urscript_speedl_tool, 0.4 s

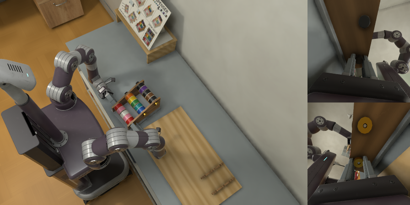R -77 1490 562, -64 13 75, 53 79 32, 28. L -204 1491 710, 64 7 -76, -26 -92 -30, 23. Base. Camera 1548, 2 90 43, 100 -2 0

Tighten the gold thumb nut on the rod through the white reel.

speedl(in_tool([-0.001, 0.000, 0.001, 0.00, 0.00, 1.95]), a=5) # right
rq_move(254) # right
speedl(in_tool([0.000, 0.000, -0.001, 0.01, 0.01, 1.84]), a=5) # left
rq_move(254) # left
set_base([0.000, 0.000, 0.000])
